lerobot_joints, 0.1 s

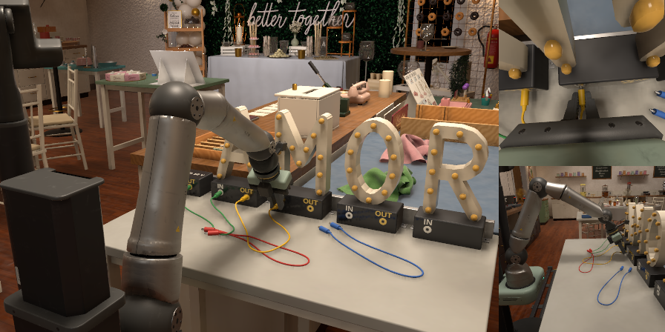R joints -14 19 -14 102 7 31 -3, 630 29 836, 48 1 -88, 1 -100 -1, 11. Torso joints 284. Base. Camera -549 -531 1353, 84 46 -30, 48 -88 -1
{"j1.pos": -14.4, "j2.pos": 18.8, "j3.pos": -13.7, "j4.pos": 102.1, "j5.pos": 7.1, "j6.pos": 31.2, "j7.pos": -3.0, "grip.pos": 10, "t1.pos": 283.7, "forward.pos": 0.0, "left.pos": 0.0, "turn_left.pos": 0.0}

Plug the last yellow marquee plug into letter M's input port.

{"j1.pos": -14.0, "j2.pos": 19.8, "j3.pos": -13.5, "j4.pos": 100.6, "j5.pos": 7.5, "j6.pos": 31.3, "j7.pos": -3.3, "grip.pos": 0, "t1.pos": 283.8, "forward.pos": 0.0, "left.pos": 0.0, "turn_left.pos": 0.0}
